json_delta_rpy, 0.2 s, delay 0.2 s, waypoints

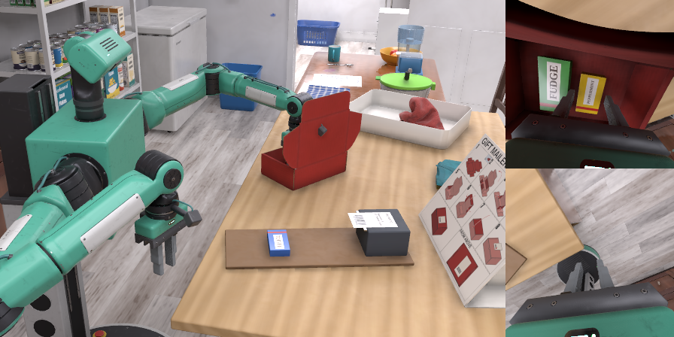R 330 -399 163, -1 0 -100, -44 -90 0, 28. L 594 393 41, 0 0 -100, -73 -69 0, 58. Base. Camera 584 -1359 838, -7 90 -42, 100 8 1

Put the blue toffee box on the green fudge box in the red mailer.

{"right": {"position": {"x": -0.5, "y": -0.5, "z": 0.0}}, "left": {"position": {"x": -19.1, "y": -11.7, "z": 100.0}, "rotation": {"roll": 0.3, "pitch": 0.1, "yaw": 0.5}}, "base": {"forward": 0.1, "left": -0.6, "turn_left": 0.0}}
